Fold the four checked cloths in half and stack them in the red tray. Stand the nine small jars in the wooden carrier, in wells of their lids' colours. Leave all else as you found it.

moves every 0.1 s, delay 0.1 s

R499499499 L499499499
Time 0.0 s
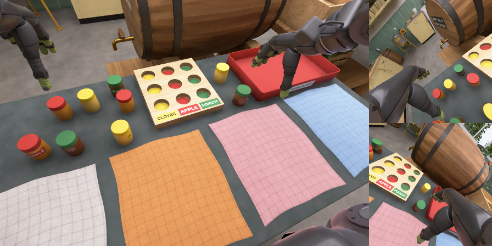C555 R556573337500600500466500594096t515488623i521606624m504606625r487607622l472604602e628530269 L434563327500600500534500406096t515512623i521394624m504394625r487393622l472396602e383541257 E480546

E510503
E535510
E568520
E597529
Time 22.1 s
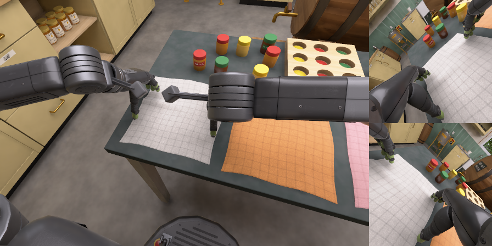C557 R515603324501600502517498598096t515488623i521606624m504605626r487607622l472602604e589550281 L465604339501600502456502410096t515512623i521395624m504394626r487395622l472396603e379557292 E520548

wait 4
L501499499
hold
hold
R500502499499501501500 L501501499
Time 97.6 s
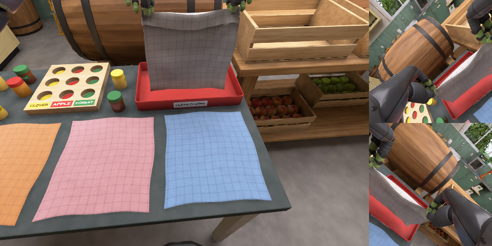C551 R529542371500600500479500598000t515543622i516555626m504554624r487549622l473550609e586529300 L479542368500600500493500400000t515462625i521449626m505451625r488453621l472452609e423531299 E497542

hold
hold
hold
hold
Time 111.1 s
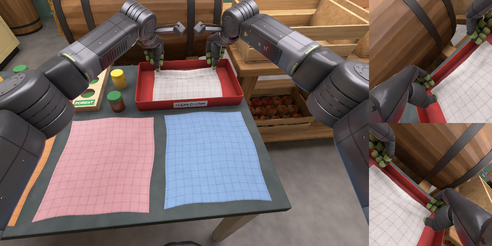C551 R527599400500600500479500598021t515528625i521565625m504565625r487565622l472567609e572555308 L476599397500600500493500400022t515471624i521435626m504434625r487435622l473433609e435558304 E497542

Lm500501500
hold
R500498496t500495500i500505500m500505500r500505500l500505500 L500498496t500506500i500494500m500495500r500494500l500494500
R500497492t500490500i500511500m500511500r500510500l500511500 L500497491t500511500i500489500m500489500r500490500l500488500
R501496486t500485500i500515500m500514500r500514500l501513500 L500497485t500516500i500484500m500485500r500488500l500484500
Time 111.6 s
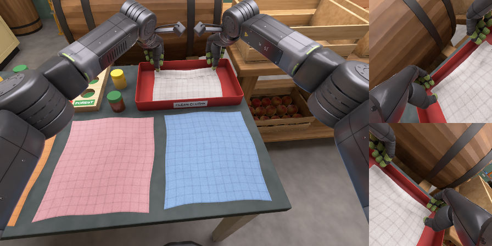C551 R527599400500600500479500598026t515526625i521567625m504567625r487568622l472570609e572555308 L477598396500600500493500400027t515474624i521432626m504432625r487432622l473430609e435558304 E497542

R502496479t500483500i500517500m500515500r500516500l500517500 L501497479t500518500i500483500m500484501r500484500l500483500
R502498475t500482500i500517500m500517500r500518500l501514499 L501498475t500517500i500484500m500483500r500483500l501488499
R502501474 L501500474r500487500l501494499
R502503474l500505498 L501502474l500496499
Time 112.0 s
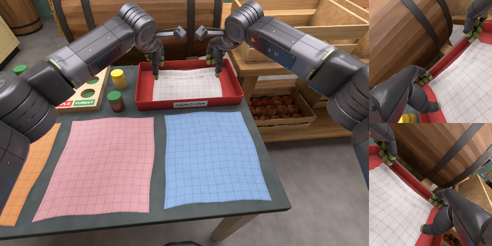C551 R527598392500600501479499598067t515506625i521589626m504588625r487588622l473590609e580555306 L477598388500600500493500400068t515495625i521411626m504412626r487412622l473411609e427560302 E497542

R502503475 L501504475
R501503477 L502504477e485503495
R501503480 L502503480
R501503484 L501501484
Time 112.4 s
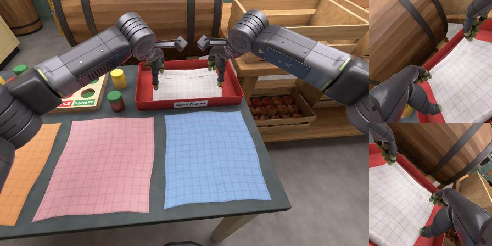C551 R528599382500600501479499598075t515501625i521592625m504591625r487592622l473590609e589556303 L478600379500600500494500400075t515498624i521409626m504408625r487408622l473408608e419562300 E497542

R501502488 L500502488
R500501492 L500501492
hold
hold
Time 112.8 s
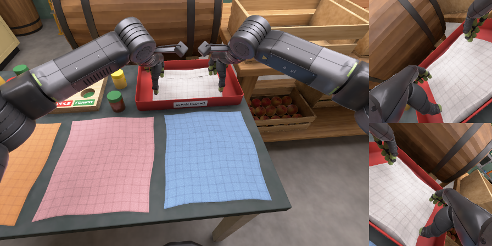C551 R528601378500600500479500598075t515501625i521592625m504591625r487592622l473590609e592557301 L478600375500600500493500400075t515498624i521409626m504408625r487408622l473408608e416563299 E497542

hold
R499499500t500503500i500494500m500494500r500495500l499495501 L500500500t500494500i500504500m500506500r500504500l500506501
R499500501t500509500i500489500m500489500r500489500l499490500 L499501501t500489500i500510500m500511500r500510500l500511501
R499502503t500510500i500488500m500488500r500488500 L499502503t500488500i500511500m500512500r500511500
R500503504t500509500i500495500m500495500r500495500l500499499 L499503504501500500500t500496500i500509500m500505500r500504500l499502499
R500504505501500500500t500499500r500496500l500501499 L500504505t500497500m500504500r500504499l499500499
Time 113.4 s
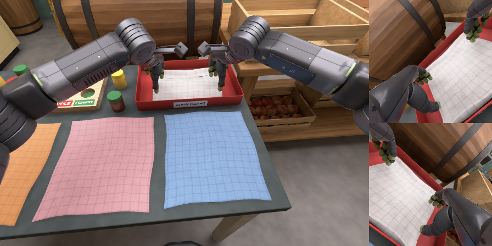C551 R528601379500600500479500598058t515509625i521582625m504582625r487583622l472580610e592557301 L478601375500600500493500400057t515489625i521417626m504418625r487417622l473419610e416563299 E497542

R499504504t500507499i499495499m500497499 L500504504i500501500m500501500
R499504503t500500499i500498500m500498500 L500504504t501487499i500506499m500504500r500503500
R499505503t500504499 L499505503t500498500i500500499m500501500
R500506502t501508499i500496500m500498500 L499506502501500499500i500499500
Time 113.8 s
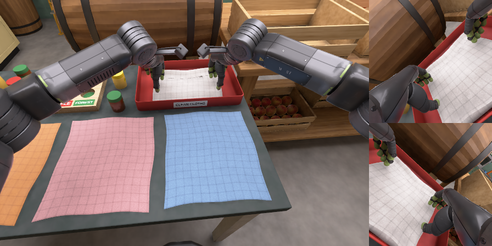C551 R528604381500600501479499598049t515514624i521578625m504578625r487579622l472581609e590559302 L478604378500600500493500400043t516481624i521424625m504422625r487421622l472419609e418564299 E497542

R500506501t501519498i500490499m500495499 L499506501
R500505500t500500501i500501500m500501500 L499505500
R499504499m500502500 L499504499
R500504499 L500504499
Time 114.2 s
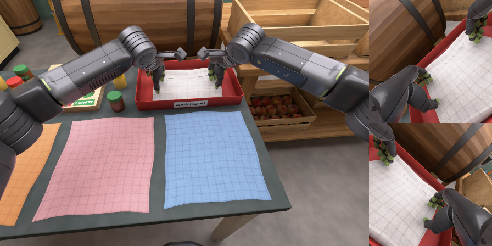C551 R528606382500600501479499598038t515523624i521574625m504577625r487579622l472581609e590560302 L478606379501600501493501400048t515484624i521421626m504422625r487421622l472419609e418566299 E497542

R500503499 L500503499
R500502499 L500502499
R500501499
Rt500498499
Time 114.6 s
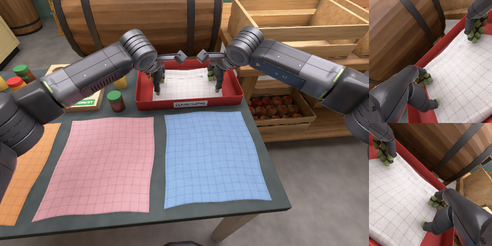C551 R528608382500600501479499598047t515517625i521578625m504578625r487579622l472581609e590560302 L478608379501600501493501400048t515484624i521421626m504422625r487421622l472419609e418567299 E497542

L500500499
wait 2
Rt500502500i500497500m500498500r500497500l500496500 Lt500497500i500503500m500503500r500503500l500503500
Rt500505501i500495500m500496501r500495500l500494500 Lt500495500i500505500m500505500r500505500l500505500
Rr500495500l500494500 Li500505500r500505500l500505500
Ri500495500m500495500r500495500l500494500 Lt500495500i500506500m500505500r500506500l500505500
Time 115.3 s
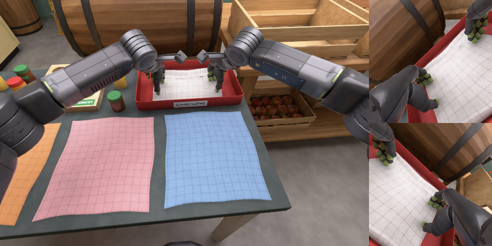C551 R528608382500600501479499598044t515517624i521576625m504576625r487576622l472578609e590561302 L478608379501600501493501400044t515483624i521424626m504424625r487424622l472422609e418567299 E497542

Rt500504500i500495500m500494500r500495500l500494500 Lt500496500i500506500m500505500r500506500l500505500
Rt500505500i500495500m500494500r500495500l500494500 Lt500496500i500506500m500505500r500506500l500505500
Rt500505500i500495500m500495500r500495500l500495500 Lt500495500i500506500m500505500r500506500l500505500
Rt500505500i500495500m500494500r500495500l500495500 Lt500495500i500506500m500505500r500506500l501505500
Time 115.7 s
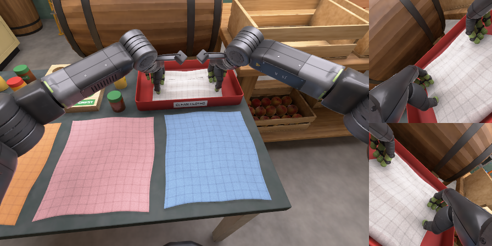C551 R528608383500600501479499598033t515521625i521569625m504569626r487569622l472569609e590560302 L478608379501600501493501400032t515478625i521432626m504431625r487432622l472429609e418567299 E497542

Rt500506500i500495500m500494500r500495500l500495500 Lt501495500i500506500m500505500r500506500l501505500
Rt500506500i500495500m500495500r500495500l500495500 Lt501494500i500506500m500505500r500506500l500505500
Rt500506500i500495500m500494500r500494500l500495500 Lt500494500i500506500m500505500r500506500l500505500
Rt500506500i500495500m500494500r500494500l500496500 Lt500494500i500506500m500505500r500506500l500505500
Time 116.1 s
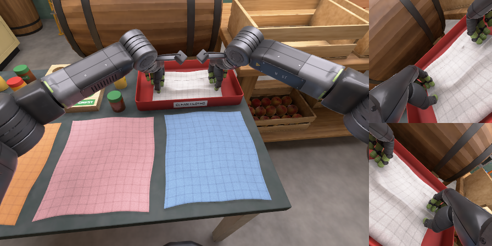C551 R528608383500600501479499598021t515526625i521563625m504563626r487563622l472563609e590560302 L478608379501600501493501400020t515473625i521439626m504437625r487440622l472436609e418567299 E497542

Rt500506500i500495500m500494500r500494500l500496500 Lt500494500i500506500m500505500r500506500l500505500
Rt500507500i500495500m500494500r500494500l500495500 Lt500494500i500507500m500505500r500506500l500505500
Rt500507500i500495500m500494500r500494500 Lt500494500i500507499m500505500r500506500l500505500
Rt500507500i500494500m500494500r500494500l501495500 Lt500494500i500508498m500505500r500506499l500505500
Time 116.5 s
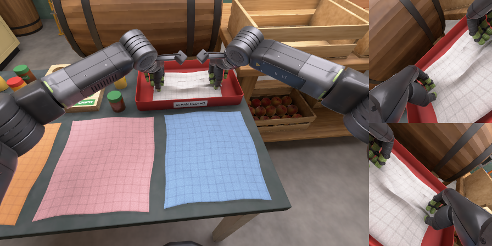C551 R528608383500600501479499598008t514533625i521556626m504555626r487555622l472557609e590560302 L478608379501600501493501400007t515466625i521446627m504443625r487447622l472442609e418567299 E497542

Rt501508499i500494499m500494499r500494500l501495500 Lt500493499m500505500r500505499l500505500
Rt501509499i500494499m500494499r500494500l500495500 Lm500506499l500505500
Rt501506499i500493498m500495499l500495500 Lt500498499i499502499m500506500l500505500
Rt500505499 Lt500496499m500503500
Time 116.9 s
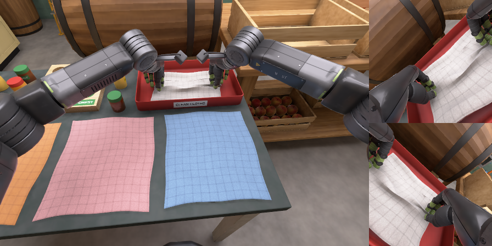C551 R528607383500600501479499598001t515535626i522553626m504551627r487548622l472551609e590560302 L478608379501600501493501400000t515464625i522449626m504450625r487453621l472448609e418567300 E497542

Rt502518494i499492497m501494497 Lt501484495i499508497m500502498
Rt503531488i498487494m501491495 Lt503473489i498514494m501504496
Rt505539481i497482491m501489493 Lt504465483i498519491m501507495
hold
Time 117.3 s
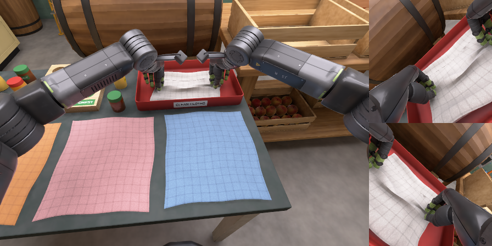C551 R528607383500600501479499598000t515536626i522551626m504550627r487546622l472549609e590560302 L478608379501600501493501400000t515462625i521449626m504450625r487453621l472451609e418567299 E497542

Li500520491
Rm503488494
L499501499
hold
hold
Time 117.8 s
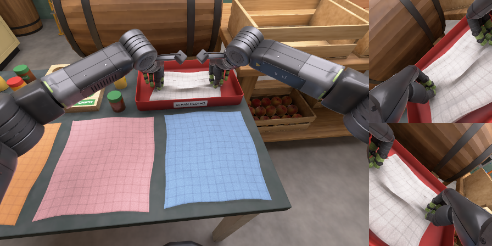C551 R528607383500600501479499598000t514538625i522551626m501551626r487546622l472549609e590560302 L478608379501600501493501400000t515461624i522449626m504450625r487453621l472451609e418567299 E497542

R500499499 L499499499
R500497499 L499497499
R500494499 L499493499
R500489498 L499489499
R500485498500500500500 L499486498499500501500
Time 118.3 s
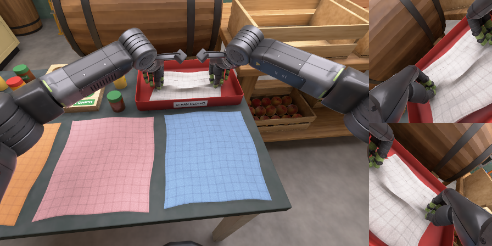C551 R528606382500600501479499598000t514538625i522551626m501551626r487546622l472549609e590559302 L478606378501600501493501400000t515460624i522449626m504450625r487453621l472451609e418565299 E497542

R500484498 L499484498
R500482498499500500500 L500481499
R500480499 L500480499
R500478499t505537482 L500479498e501487502
